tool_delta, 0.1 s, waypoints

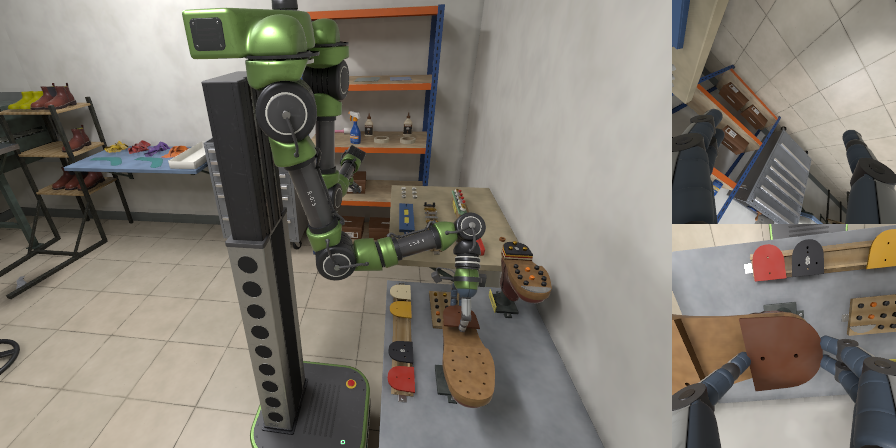R 309 685 726, 0 100 0, 16 0 99, 73, tips 0 -44 145, 12 46 146, -12 45 146. L 21 698 1534, 6 88 48, -79 33 -51, 126, tips 0 75 145, 12 -74 147, -12 -74 147. Base. Camera 1703, -2 48 88, 100 3 0

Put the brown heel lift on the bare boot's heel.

R500500502500500500485t500535492i500470495m500470495 L500500500 B500500500
